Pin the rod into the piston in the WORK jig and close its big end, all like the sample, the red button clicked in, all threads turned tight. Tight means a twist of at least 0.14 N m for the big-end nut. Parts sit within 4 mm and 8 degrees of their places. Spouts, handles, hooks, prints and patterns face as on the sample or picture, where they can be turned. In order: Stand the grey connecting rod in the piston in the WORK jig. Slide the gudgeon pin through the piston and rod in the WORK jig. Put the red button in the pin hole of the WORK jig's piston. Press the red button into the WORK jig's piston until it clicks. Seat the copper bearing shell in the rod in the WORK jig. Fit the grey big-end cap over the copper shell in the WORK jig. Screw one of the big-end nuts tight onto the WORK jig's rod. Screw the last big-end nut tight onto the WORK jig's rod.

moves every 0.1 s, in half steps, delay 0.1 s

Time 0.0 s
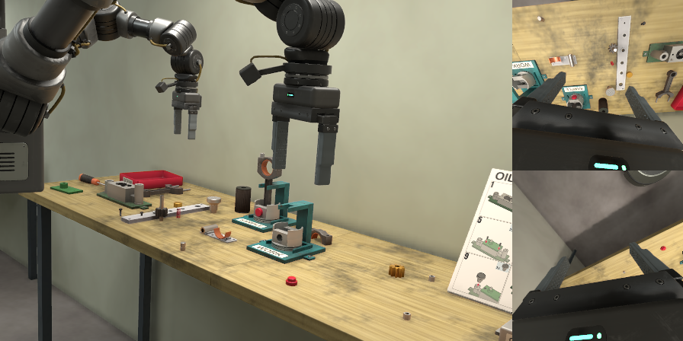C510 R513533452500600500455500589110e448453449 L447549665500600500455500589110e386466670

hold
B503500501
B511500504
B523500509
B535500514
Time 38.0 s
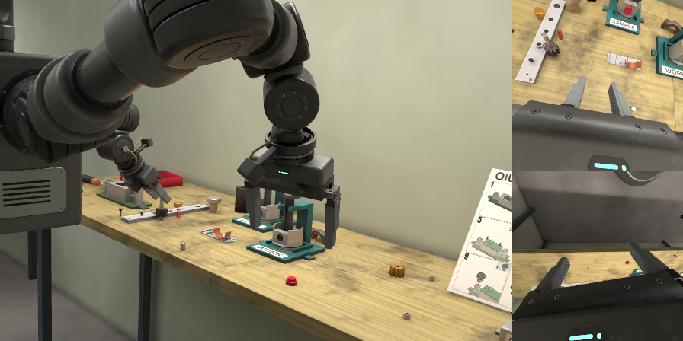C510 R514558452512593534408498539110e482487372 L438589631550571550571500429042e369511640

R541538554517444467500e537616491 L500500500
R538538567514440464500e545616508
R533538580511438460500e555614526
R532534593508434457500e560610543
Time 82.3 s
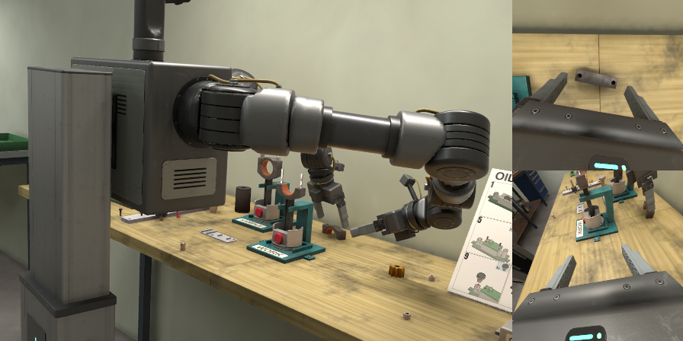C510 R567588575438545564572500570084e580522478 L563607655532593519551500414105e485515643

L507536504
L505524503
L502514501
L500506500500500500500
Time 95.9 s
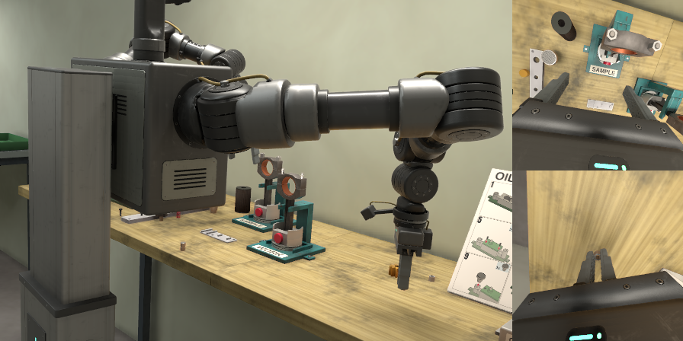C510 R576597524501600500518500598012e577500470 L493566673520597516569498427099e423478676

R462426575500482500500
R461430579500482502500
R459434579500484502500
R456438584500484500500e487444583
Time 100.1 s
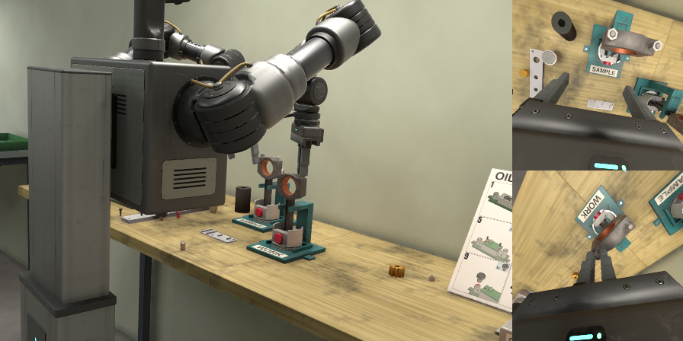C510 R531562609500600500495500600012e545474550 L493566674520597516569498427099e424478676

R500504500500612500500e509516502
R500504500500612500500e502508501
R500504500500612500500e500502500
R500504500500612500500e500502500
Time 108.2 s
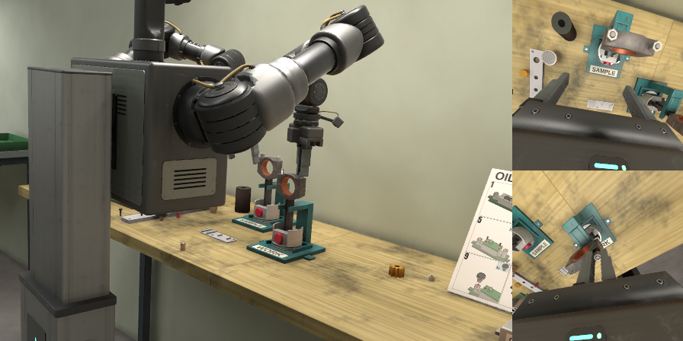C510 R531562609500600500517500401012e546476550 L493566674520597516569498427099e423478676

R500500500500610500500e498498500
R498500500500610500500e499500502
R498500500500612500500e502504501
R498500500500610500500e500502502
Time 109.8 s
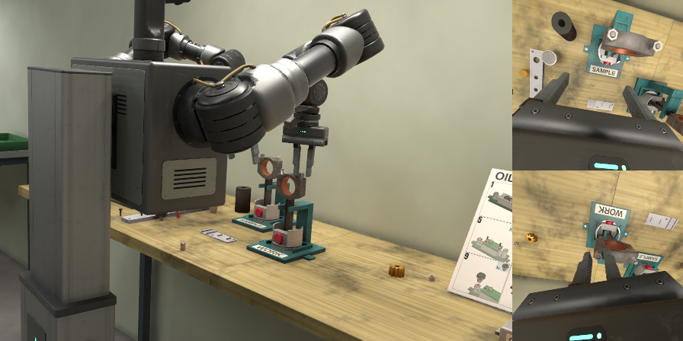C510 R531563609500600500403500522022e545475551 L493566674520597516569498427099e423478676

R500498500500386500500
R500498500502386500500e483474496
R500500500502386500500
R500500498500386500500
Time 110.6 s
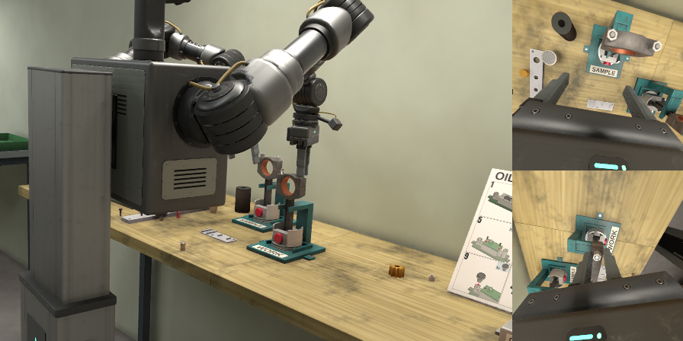C510 R531562609500600500482500402022e538465550 L493566674520597516569498427099e424478676

R500498500500386500500
R500500500500386500500
R500498498500386500500e495494497
R500500498500388502500e505502497
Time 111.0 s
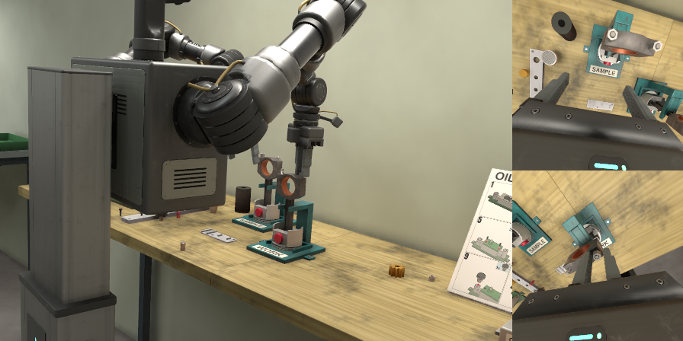C510 R531562609500600500558500419022e535463551 L493566674520597516569498427099e423478676

R500500500500386502500e507504496
R502500500500386500500e504502499
R500500500502386500500
R500500500500386500500e502500500
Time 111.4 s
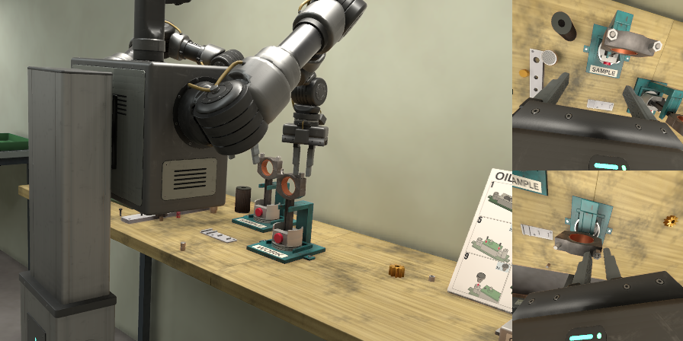C510 R531562609500600500599500485022e535463550 L493566674520597516569498427099e423478676

R500498500500386500500
R500500500500388500500e502502500
R500500500500388500500e503502497
R500500500500386502500
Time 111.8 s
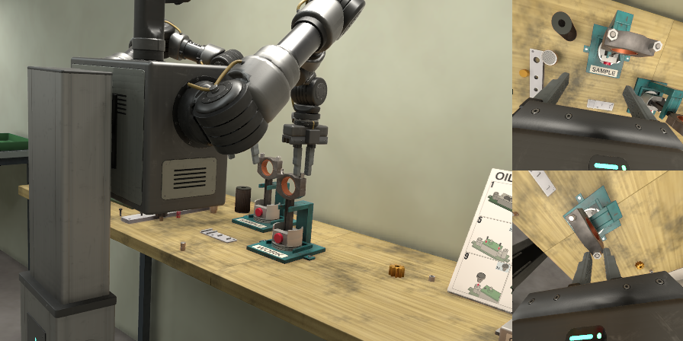C510 R531562609500600500579500561022e535463550 L493566674520597516569498427099e423478676

R500498500500386500500e500500500
R500498498500386500500
R500500498500392500500e504504499
R500500500500432500500
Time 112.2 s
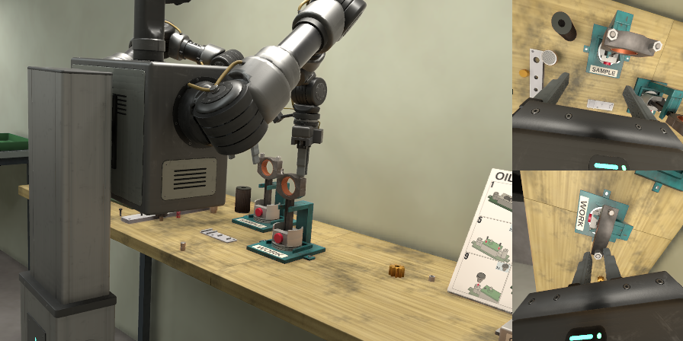C510 R531562609500600500511500599022e535463550 L493566674520597516569498427099e423478676

R500500500500472500500
hold
R500500498500500500487
hold
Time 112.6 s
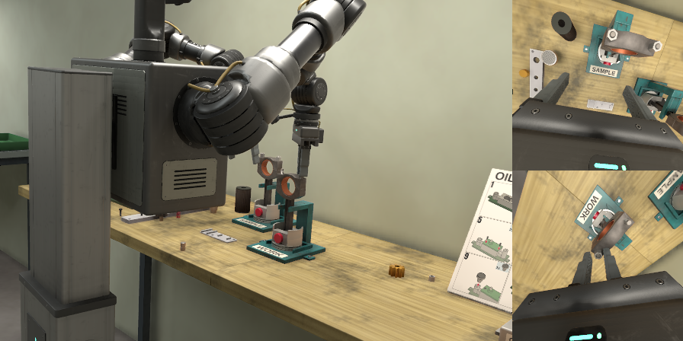C510 R531562609500600500489500599022e535463550 L493566674520597516569498427099e423478676

hold
hold
hold
hold
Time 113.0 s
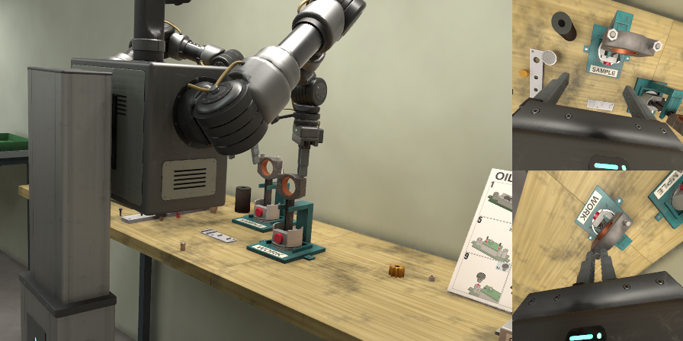C510 R531562609500600500489500599012e535463550 L493566674520597516569498427099e423478676

hold
hold
R500500500500546500500
R500500500500590500500
R500500500500614500500
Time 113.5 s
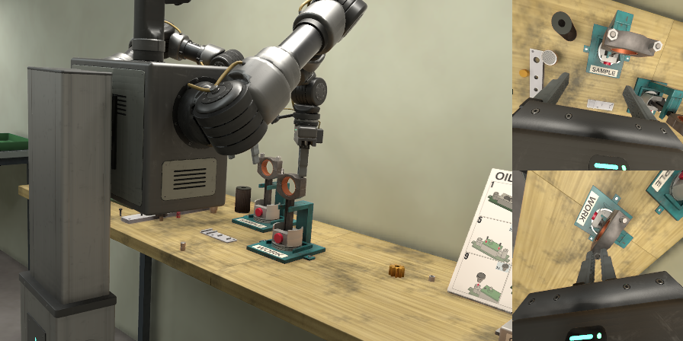C510 R531562609500600500520500598012e537465550 L493566674520597516569498427099e423478676

R500500500500612500500
R500500500500614500500
R500500500500614500500
R500500500500614500500
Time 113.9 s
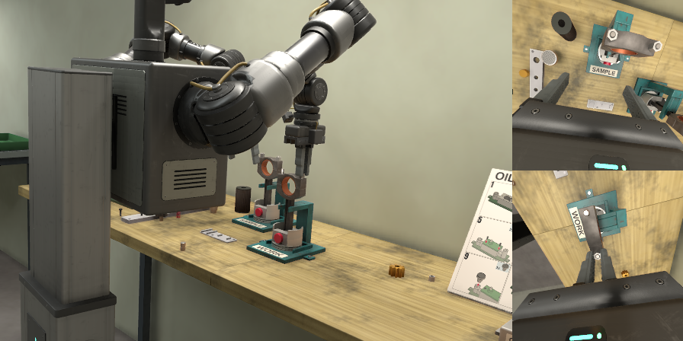C510 R531562609500600500584500554012e542470550 L493566674520597516569498427099e423478676

R500500498500614500500
R500500498500614500500
R500500500500612500500e513518501
R500500500500612500500
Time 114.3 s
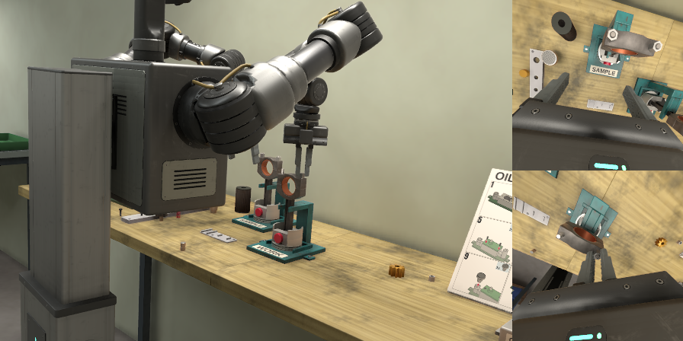C510 R531562609500600500597500477012e545475550 L493566674520597516569498427099e423478676

R498500500500614500500e504506501
R500500500500614500500
R500500500500614500500e498498500
R500500498500614500500
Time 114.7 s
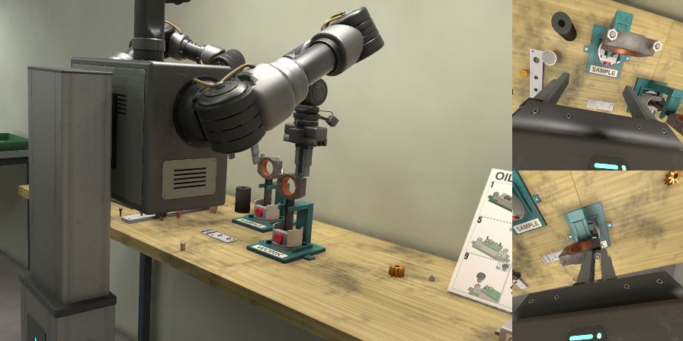C510 R531562609500600500551500414012e546476550 L493566674520597516569498427099e424478676

R500500498500614500500e496494499
R500500500500614500500
R500500500500614500500e494494501
R500500500500614500500
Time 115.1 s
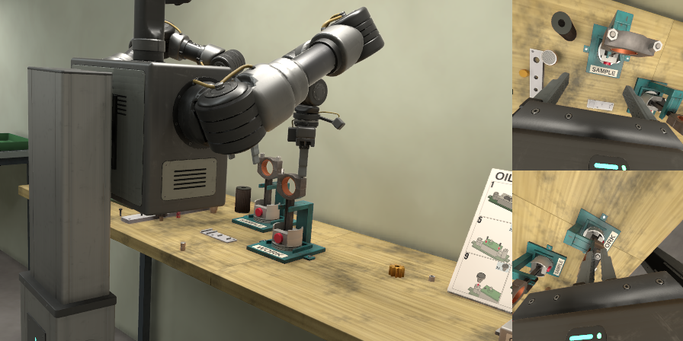C510 R531562609500600500473500404012e546476551 L493566674520597516569498427099e423478676

R500500498500614500500e496494501
R500500500500614500500
R500500500500612500500e496496501
R500500500500614500500e500500500
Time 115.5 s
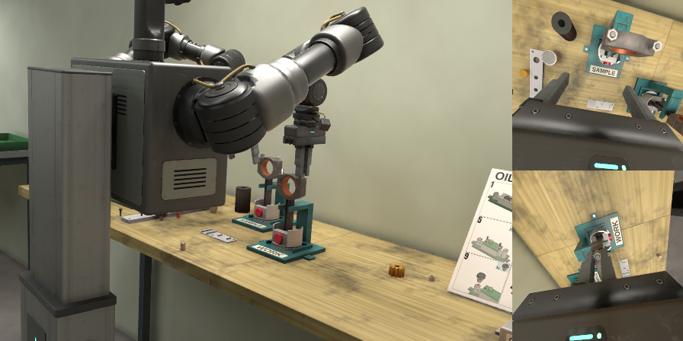C510 R531562609500600500412500453012e546476551 L493566674520597516569498427099e423478676

R500500498500614500500e498494499
R500500498500614500500
R500500500500606502510e506512501
R500500500500568502500
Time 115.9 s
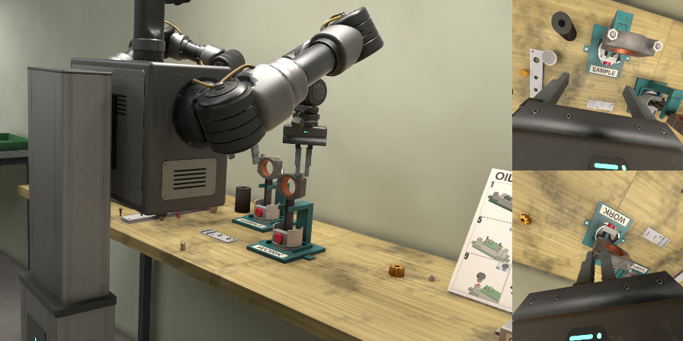C510 R531562609500600500405500530012e547477551 L493566674520597516569498427099e423478676

R500500500500528500500
hold
R498498500500492500500
R500498498500456500500
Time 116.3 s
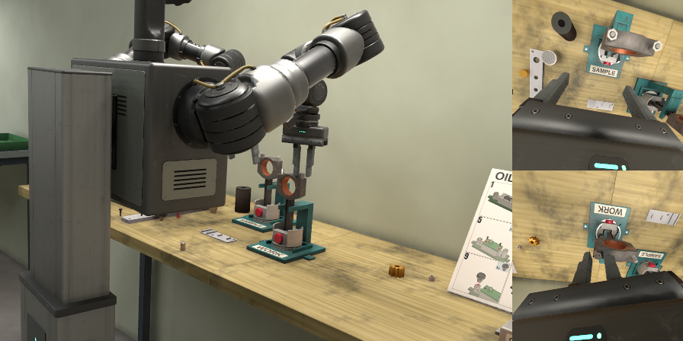C510 R531562609500600500408500540022e547477551 L493566674520597516569498427099e423478676

R500500498500418500500
R500500498500396500500
R500500500500392500500e484474500
R500500500500394500500
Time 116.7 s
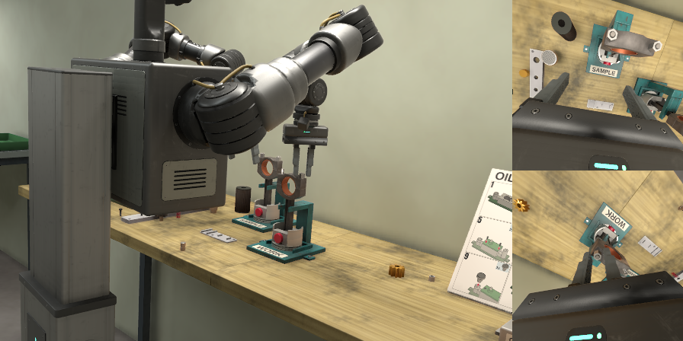C510 R531563609500600500403500477022e545474550 L493566674520597516569498427099e423478676

R500498500500392500500
R500498500500392500500
R502500500500392500500e481474498
R500500500500392500500
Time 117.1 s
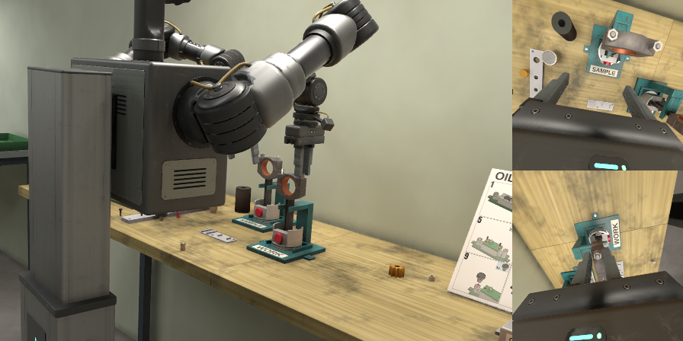C510 R531562609500600500446500416022e541469550 L493566674520597516569498427099e423478676

R500498500500394500500
R498498500500392500500
R500500500500392500500e479478499
R500500498500392500500
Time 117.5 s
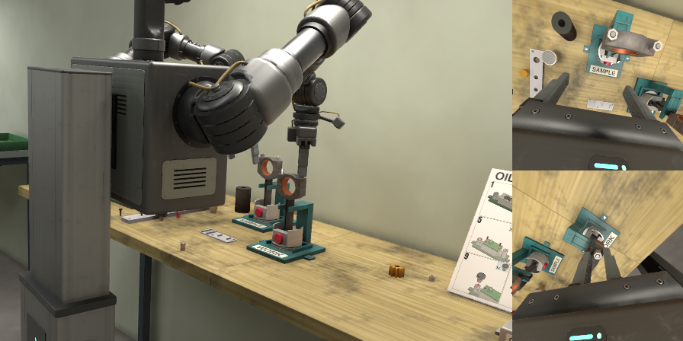C510 R531562609500600500519500402022e537465550 L493566674520597516569498427099e423478676

R500500498500392502500e489488498
R500498500500394502500
R502500500500394500500e501500498
R500500500502394500500
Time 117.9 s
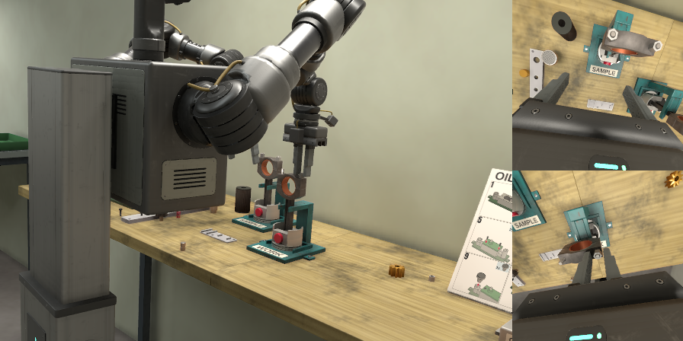C510 R531562609500600500581500442022e535463550 L493566674520597516569498427099e423478676

R500500500502392500500e503502497
R500498500500394500500e502502500
R500500498500394500500
R500500500500392500500e502500500
